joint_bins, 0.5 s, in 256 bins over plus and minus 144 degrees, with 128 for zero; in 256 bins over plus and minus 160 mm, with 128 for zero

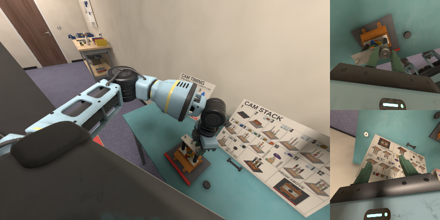R joints 121 60 -99 99 -77 99 -150, 441 -357 318, 0 0 -100, -17 99 0, 73. L joints 102 17 -100 103 92 -81 -154, 388 24 162, 0 0 -100, -86 -51 0, 31. Torso joints 513. Base. Camera 94 39 597, 68 35 -65, 46 -89 0

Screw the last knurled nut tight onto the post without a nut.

122 138 125 132 122 121 125 143 133 134 130 131 133 125 132 91 128 128 128 128
